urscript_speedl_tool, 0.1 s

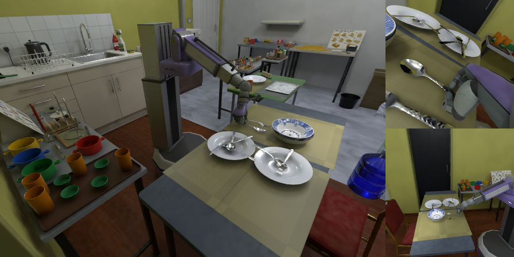R 301 614 1010, 22 97 -10, -60 5 -80, 0, tips 18 34 104, 19 59 104, 7 35 83, -8 30 74, -18 31 67. Base. Camera 609, -1 53 85, 100 3 0

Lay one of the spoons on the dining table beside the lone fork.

speedl(in_tool([0.000, 0.000, 0.000, 0.00, 0.00, 0.00]), a=5)
rq_move(245)
set_thumb([0.000, 0.000, 0.000])
set_index([0.000, 0.000, 0.000])
set_middle([0.000, 0.000, 0.000])
set_ring([-0.001, 0.002, 0.017])
set_little([-0.003, 0.001, -0.021])
set_base([0.000, 0.000, 0.00])
